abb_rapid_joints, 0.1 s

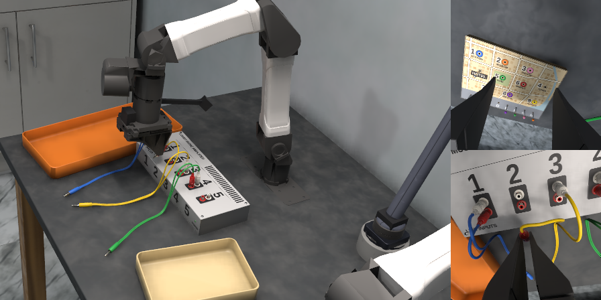R joints -17 8 104 65 90 -17, 320 -394 886, 5 -1 -100, 1 100 -1, 10. L joints -1 24 78 78 88 4, 398 293 911, 1 -4 -100, -8 100 -4, 75. Camera 886 604 1680, -49 -66 -56, -84 52 13
T_ROB_R: MoveAbsJ [-17.3,7.8,103.9,65.4,89.8,-16.7], vmax, fine, tool0;
T_ROB_R: g_MoveTo 10.0;
T_ROB_L: MoveAbsJ [-0.6,23.8,77.9,77.6,87.5,3.9], vmax, fine, tool0;
T_ROB_L: g_MoveTo 75.0;

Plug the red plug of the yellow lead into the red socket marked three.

T_ROB_R: MoveAbsJ [-16.9,10.6,102.2,64.2,89.6,-16.6], vmax, fine, tool0;
T_ROB_R: g_MoveTo 7.3;
